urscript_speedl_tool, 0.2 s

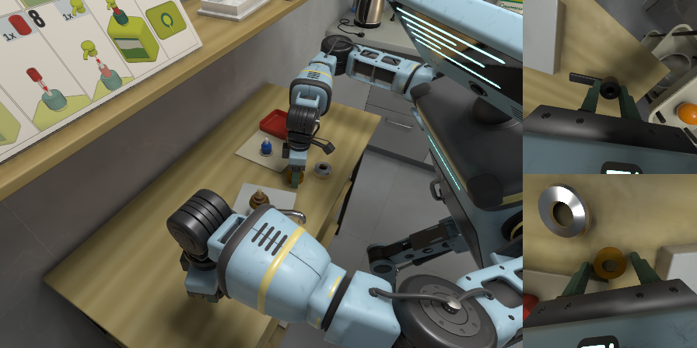R 106 679 665, 0 100 0, -13 0 -99, 72. L -87 568 260, 0 100 0, -14 0 -99, 33. Base. Camera 698, 0 71 70, 100 0 0

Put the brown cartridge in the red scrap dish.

speedl(in_tool([0.001, 0.000, -0.129, 0.00, 0.00, 0.00]), a=5) # right
rq_move(88) # right
speedl(in_tool([0.000, 0.000, 0.000, 0.00, 0.00, 0.00]), a=5) # left
rq_move(255) # left
set_base([0.000, 0.000, 0.00])
